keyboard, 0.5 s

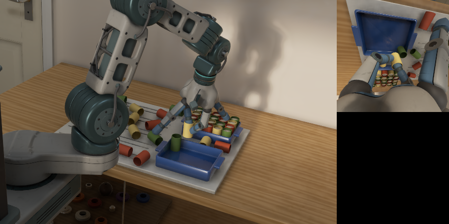R 125 649 1234, -9 98 16, -49 -18 85, 0, tips 0 -9 157, 119 0 143, 0 9 157, -119 0 143. Base. Camera 764, 4 44 90, 100 -9 0

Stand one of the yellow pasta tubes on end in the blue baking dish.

> f10 s1 i1
